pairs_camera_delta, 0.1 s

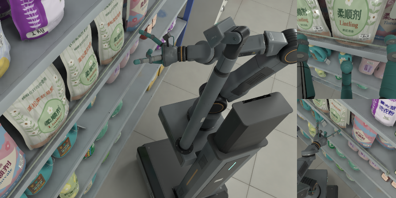R -34 -171 1081, -98 1 17, 16 -39 91, 126, tips 0 -98 139, 83 48 140, 18 -10 95. Camera 1122, 12 -58 -81

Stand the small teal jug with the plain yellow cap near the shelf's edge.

position x=-3 y=+15 z=+22 rotation rx=+0.0 ry=-0.1 rz=+0.0 thumb thumb_x=+0 thumb_y=+0 thumb_z=+0 index index_x=+0 index_y=+0 index_z=+0 middle middle_x=+0 middle_y=+0 middle_z=+1
